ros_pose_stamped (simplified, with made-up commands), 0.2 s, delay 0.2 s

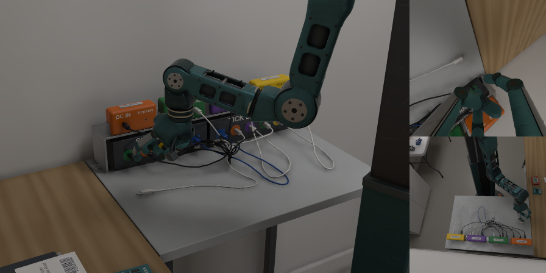R 472 145 933, 63 17 -76, 73 20 65, 32, tips 0 29 106, 19 11 152, -19 11 152. Base. Camera -411 1004 1563, 57 -70 -43, -77 -63 0
pose: {position: {x: 0.4717, y: 0.1449, z: 0.9334}, orientation: {x: 0.569, y: 0.745, z: 0.276, w: 0.213}}
gripper: {position: 0.0323}
thumb: {thumb_x: 0.0000, thumb_y: 0.0295, thumb_z: 0.1063}
index: {index_x: 0.0192, index_y: 0.0111, index_z: 0.1525}
middle: {middle_x: -0.0189, middle_y: 0.0109, middle_z: 0.1523}
base: {forward: 0.0000, left: 0.0000, turn_left: 0.000}

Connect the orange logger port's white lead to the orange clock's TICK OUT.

pose: {position: {x: 0.4667, y: 0.1369, z: 0.8920}, orientation: {x: 0.387, y: 0.857, z: 0.311, w: 0.140}}
gripper: {position: 0.0320}
thumb: {thumb_x: 0.0000, thumb_y: 0.0292, thumb_z: 0.1055}
index: {index_x: 0.0199, index_y: 0.0113, index_z: 0.1523}
middle: {middle_x: -0.0191, middle_y: 0.0112, middle_z: 0.1525}
